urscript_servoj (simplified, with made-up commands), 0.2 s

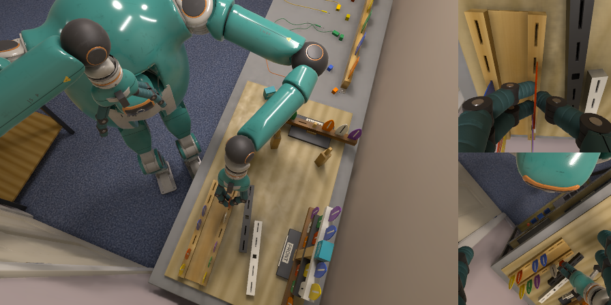R joints 123 45 -60 118 124 -97 4, 263 -16 380, 0 0 -100, -19 98 0, 126, tips 0 -75 146, 12 74 147, -12 74 147. L joints 76 62 -70 113 -109 65 117, 481 133 97, 26 -23 -94, 69 73 1, 0, tips 0 8 145, 12 -6 147, -12 -6 146. Torso joints 468. Base. Camera 664 57 985, -34 15 -93, 41 91 -1
right: servoj([2.1544, 0.7896, -1.0480, 2.0518, 2.1685, -1.6915, 0.0769])
right: rq_move(0)
right: set_thumb([0.000, -0.075, 0.146])
right: set_index([0.012, 0.074, 0.147])
right: set_middle([-0.012, 0.074, 0.147])
left: servoj([1.3292, 1.0768, -1.2148, 1.9729, -1.8976, 1.1332, 2.0390])
left: rq_move(255)
left: set_thumb([0.000, 0.008, 0.145])
left: set_index([0.012, -0.006, 0.147])
left: set_middle([-0.012, -0.006, 0.146])
set_torso([0.468])
set_base([0.000, 0.000, 0.0000])

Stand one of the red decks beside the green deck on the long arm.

right: servoj([2.1537, 0.7881, -1.0489, 2.0512, 2.1678, -1.6909, 0.0769])
left: servoj([1.3505, 1.1705, -1.1997, 1.9990, -1.7703, 1.1164, 1.8791])
left: set_thumb([0.000, -0.004, 0.139])
left: set_index([0.012, 0.004, 0.143])
left: set_middle([-0.012, 0.005, 0.142])
